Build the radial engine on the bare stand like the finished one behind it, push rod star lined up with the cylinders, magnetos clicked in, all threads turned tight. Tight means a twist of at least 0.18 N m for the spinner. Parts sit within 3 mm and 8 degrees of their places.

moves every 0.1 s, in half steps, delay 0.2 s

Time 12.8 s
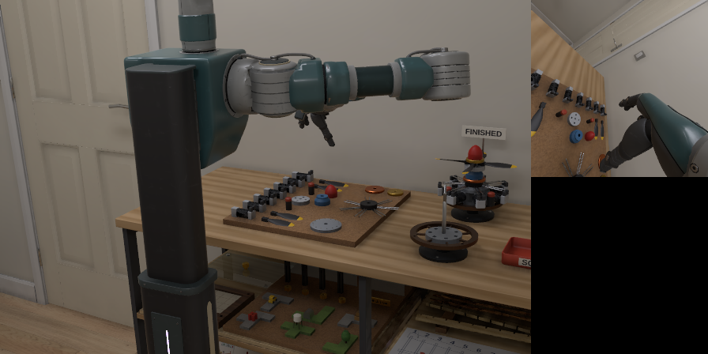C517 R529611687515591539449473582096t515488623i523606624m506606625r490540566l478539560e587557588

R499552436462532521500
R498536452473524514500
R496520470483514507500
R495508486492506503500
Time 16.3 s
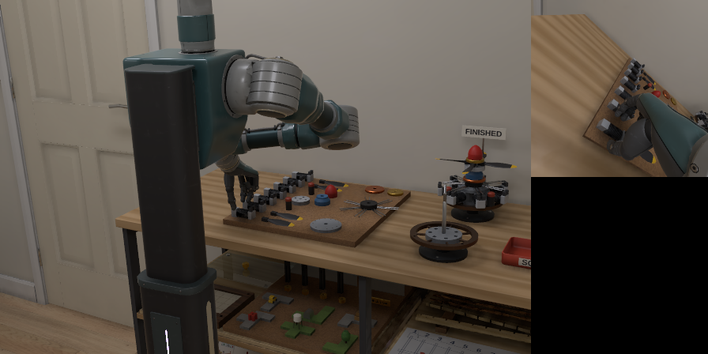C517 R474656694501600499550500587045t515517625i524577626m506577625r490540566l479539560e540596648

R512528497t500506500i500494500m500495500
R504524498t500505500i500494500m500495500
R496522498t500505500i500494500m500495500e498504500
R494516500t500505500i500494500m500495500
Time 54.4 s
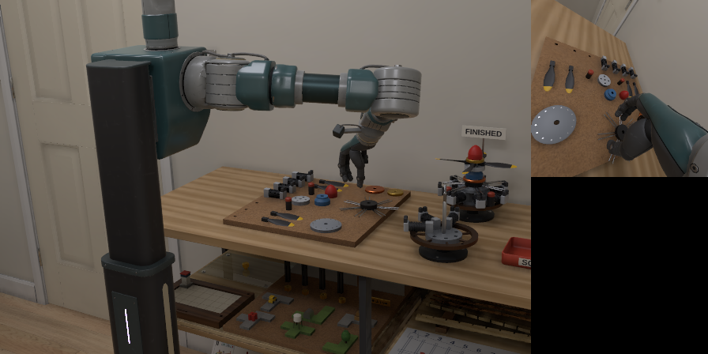C517 R550640688503600502462500593045t515517625i523577625m507577625r490540566l478539559e562564589

R416512570500548500500e494558574
R412512578502550500500e487560593
R407512585502552500500e478558611
R403516587502552500500e465560624
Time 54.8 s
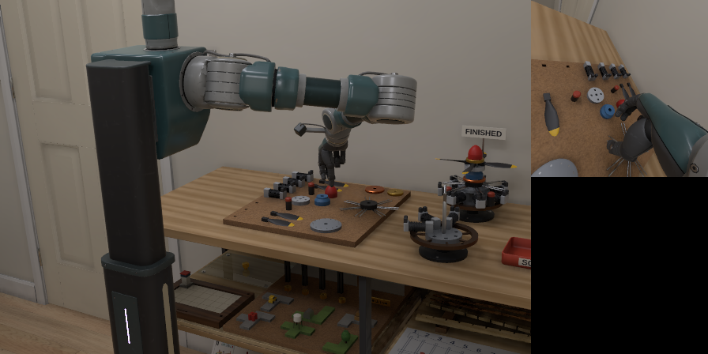C517 R534643701502600500492500600045t515517625i523577625m507577625r490540566l478539559e562571602

R401516587502550500500e450558631
R406516581502544500500
R414516574500538500500
R427520561500530500500
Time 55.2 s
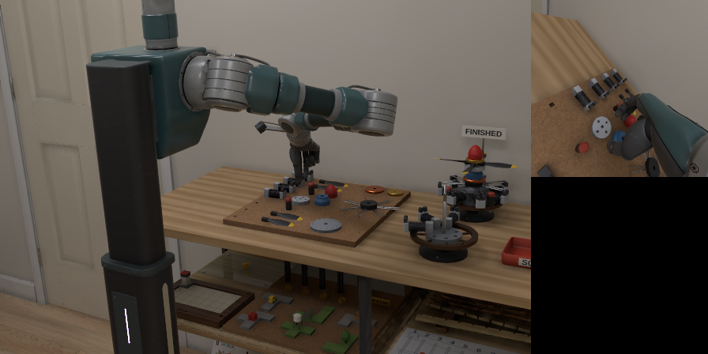C517 R515646718501600500527500596045t515517625i523577625m507577625r490540566l478539559e555583627

R442522548502522500500
R462524529502514500500e463518539
R481524513
R494516504
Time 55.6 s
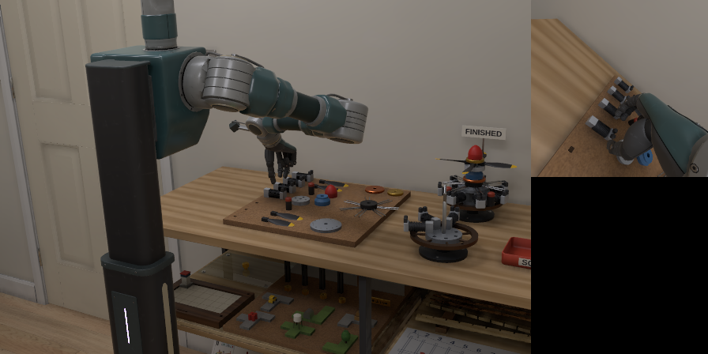C517 R500650732500600500548500588045t515517625i523577625m507577625r490540566l478539559e542592646

hold
hold
hold
R498518498502500502500t500507500i500496500m500495500
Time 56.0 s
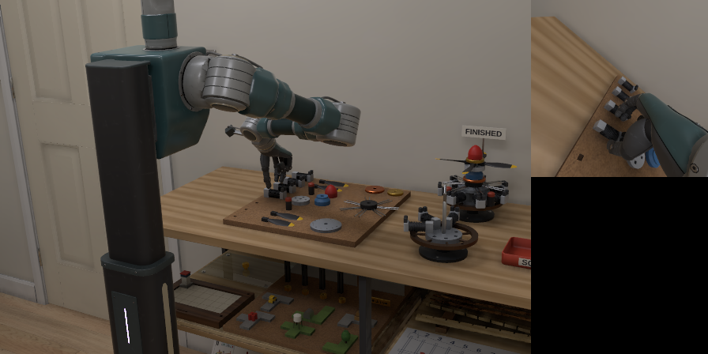C517 R498654734500600500550500587045t515517625i523577625m507577625r490540566l478539559e539594649

R500534496504500504500
R500538496t500506500i500496500m500495500
R500528500502500502500t500505500i500496500m500495500
R496520500t500504500i500496500m500495500
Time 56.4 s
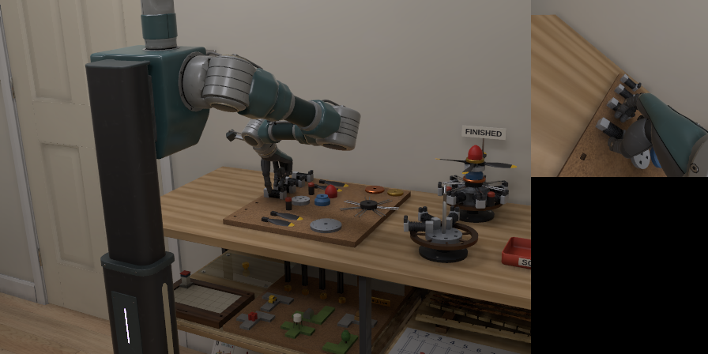C517 R498658733498600502550500587036t515522625i523573625m507573625r490540566l478539559e539596647

R496512500t500504500i500496500m500495500
R498506500t500504500i500496500m500495500
R498504500t500505500i500496500m500495500
Rt499500500i500496500m500499500
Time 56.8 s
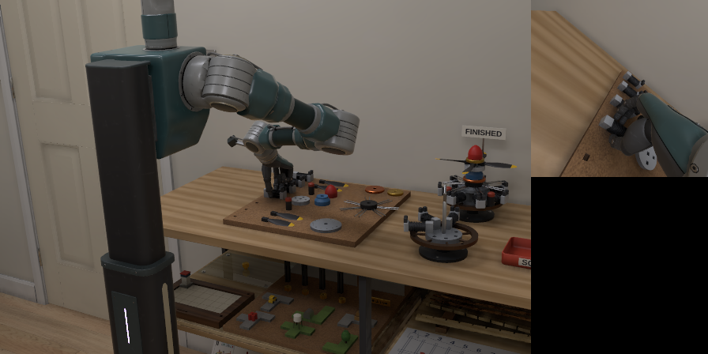C517 R498662733497600502550500587027t515527625i523569625m507567625r490540566l478539559e538598646

Ri500496500
Rt500506499i500499500m500496499
Rt501515496i499496499m499492498r500500498l501500498
R496498498t502522493i499492497m499489496r500500497
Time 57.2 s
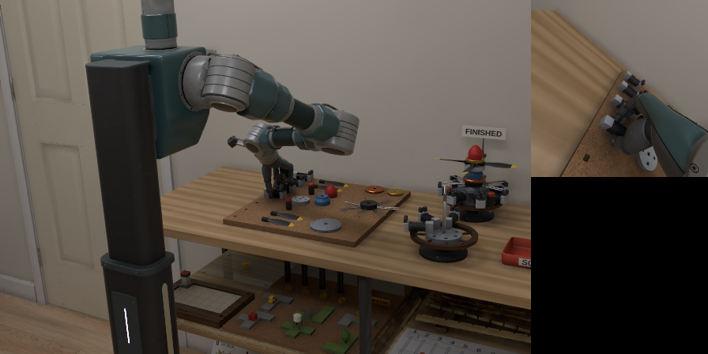C517 R498662734497600502550500587023t515527625i524565625m507565626r490540566l478539559e538598646

R498488498t502523492i499491497m499489495r500500497l501501497
R500472498i499490497m500488495r500500497
R511452491500498500500r500500497l501500498e523470494
R528440478500494500500r500500497l500500498
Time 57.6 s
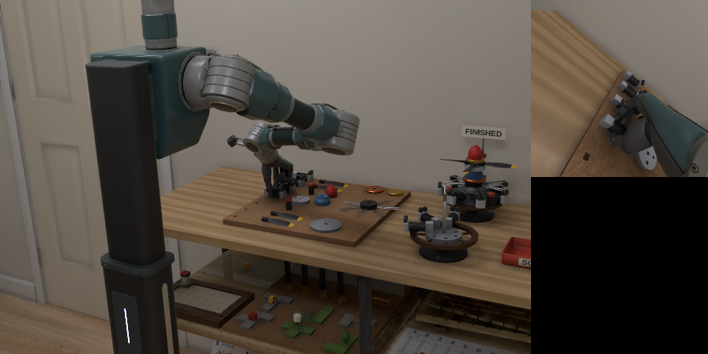C517 R498661733497600502550500587020t515530624i523565625m506564626r490540563l479540557e538598646

R558444454498492500500m499488495r500500497l500500498
R583454434496490500500
R600468421496488500500r500501497l500501498e568452399
R605476418496484498500e561450388
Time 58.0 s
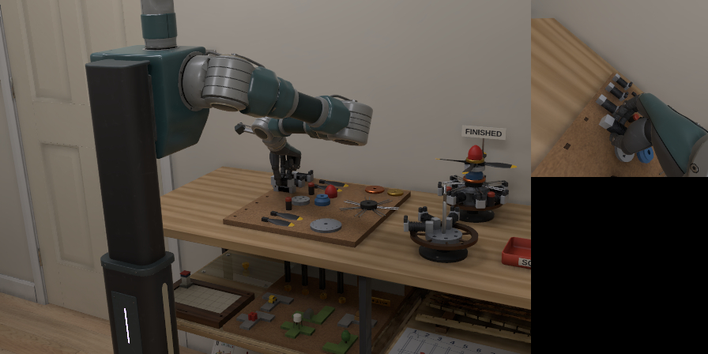C517 R506651727497600501546500589020t515530624i524565625m507564626r490540560l479540554e546591641

R605482416496484498500e549452383
R605482416496482500500t502522493r499501499l500501498e537452382
R605482416496482500500e527450384
R607482416496482498500e516450389
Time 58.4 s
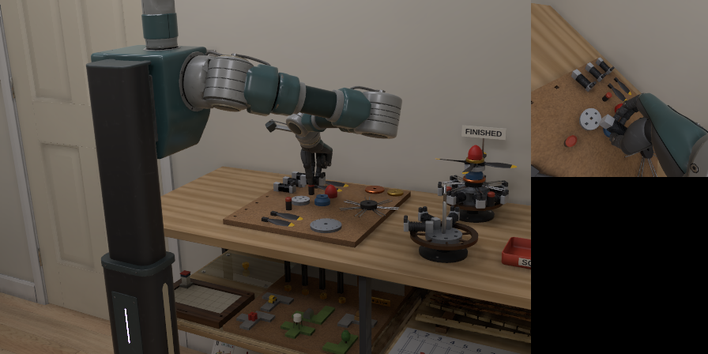C517 R529646710499600499537502593020t515530624i524565625m507564626r490541557l479541552e558582619

R607482416496482498500r500501499e508450394
R607482416496480498500
R605482416496480498500
R605482414494480498500
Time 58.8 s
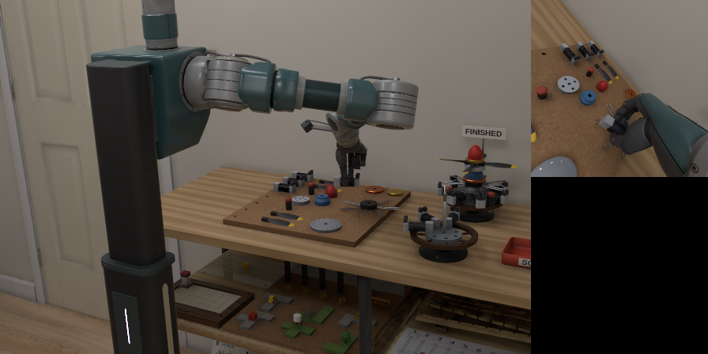C517 R551643693500600496524504597020t515530624i524565625m507564626r490542556l478542551e562572595

R605482414494480498500
R605482416496480498500
R605482416496480498500
R603482414496480498500
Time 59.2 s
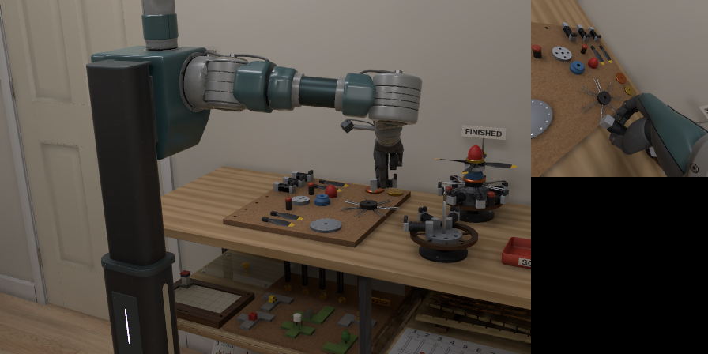C517 R573639676502600493511506599020t515530624i524565625m507564626r490542556l478542551e560565579

R599482411496482498500
R597480409496482498500
R590480401496482496500
R578486396496484496500
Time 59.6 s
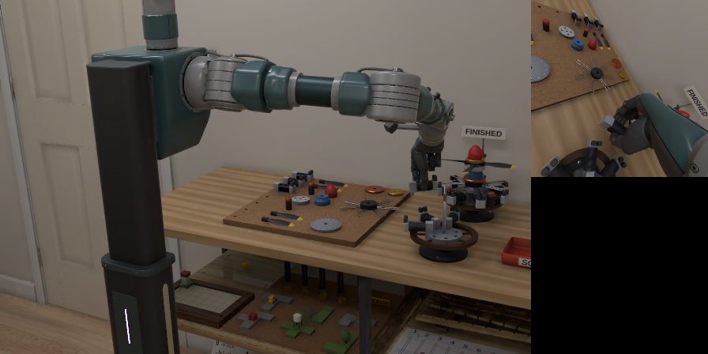C517 R593636660504600492499508600020t515530624i524565625m507564626r490542556l478542551e558562570

R561510404498486498500
R546538423498488498500
R526558452498490498500
R510560477498494498500
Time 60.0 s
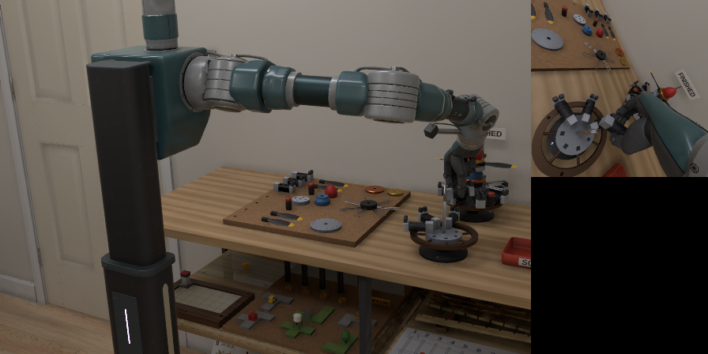C517 R611636638507599491488509599020t515530624i524565625m507564626r490542556l478542551e556561566

R499546492498496498500
R498528498
R496512500
R496504500
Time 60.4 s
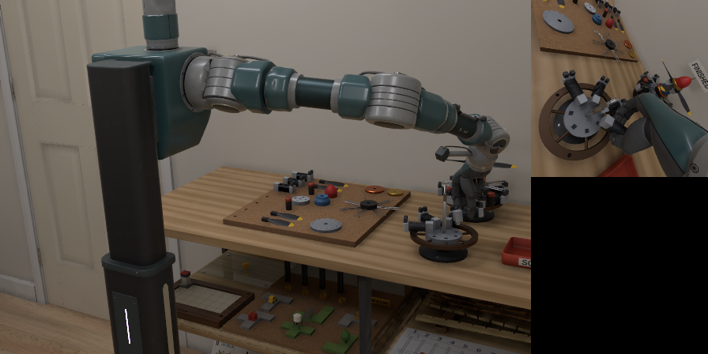C517 R614647634508599491484511598020t515530624i524565625m507564626r490542556l478542551e557564569

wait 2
R496498500
R496502500502500500500
R496506500504498502500
R496510502504498502500
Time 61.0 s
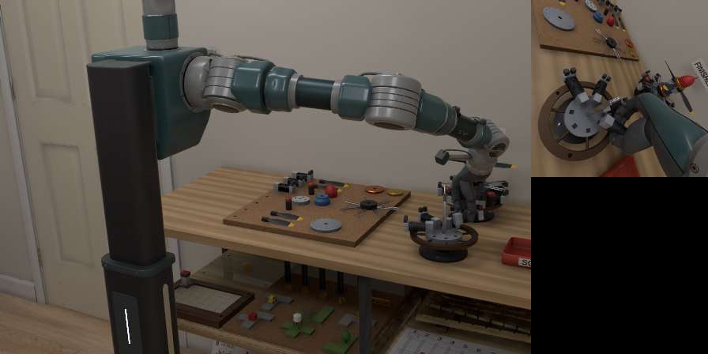C517 R614648634509599491484511598020t515530624i524565625m507564626r490542556l478542551e557565570

R498510502
R496508502
R496504500500504500500
R496502500500510500500
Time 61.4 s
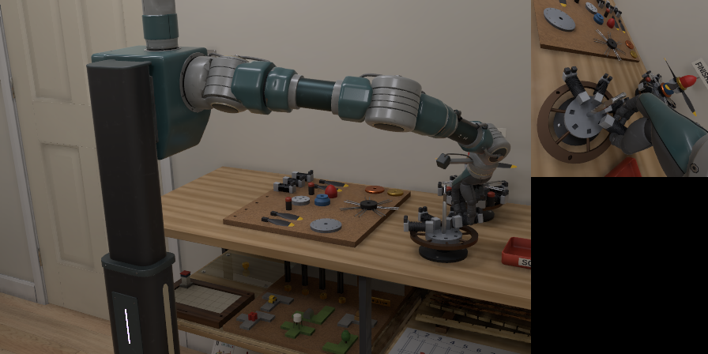C517 R614651634507599493483508598020t515530624i524565625m507564626r490542556l478542551e558566571

R496500500502514498500
R494500502504514498500
R494500498506508500500
R494502496510498503500t504522493r500501500
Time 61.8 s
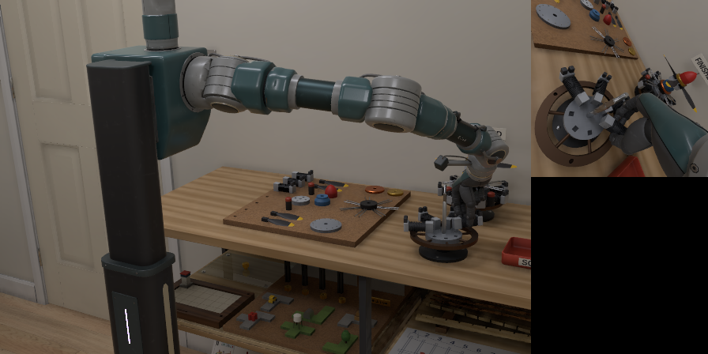C517 R614652634507599493488508599020t515530624i524565625m507564626r490542556l478542551e557566570

R496504494512490505500
R496506496512486505500
R496508496508490505500
R498508498504494504500
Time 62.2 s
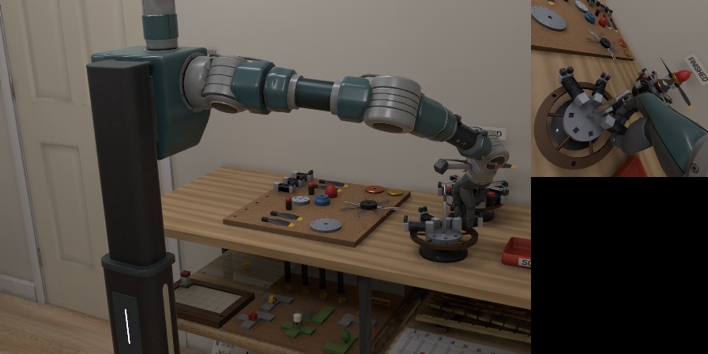C517 R614652634505600499489502599020t515530624i524564625m507564626r490543556l478542551e557566570

R496504498
hold
hold
Rt501511497i499495499m499494498
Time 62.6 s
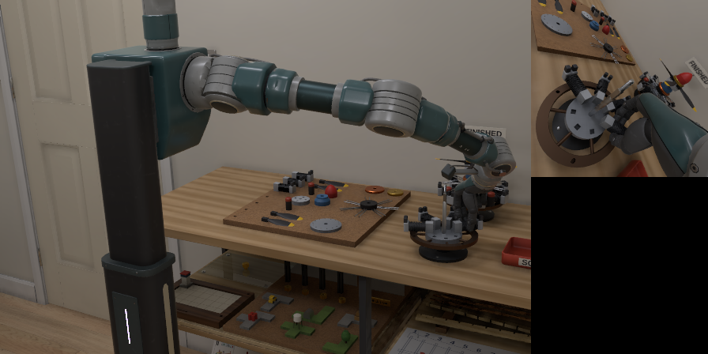C517 R614654634502600503484498599020t515530625i524564625m507564625r490543556l478542551e558568572

Rt500499500i500499500m500499500
Ri500501500m500501500
R496498500t500499500i500502500m500502500
Rt501499500i500502500m500502500
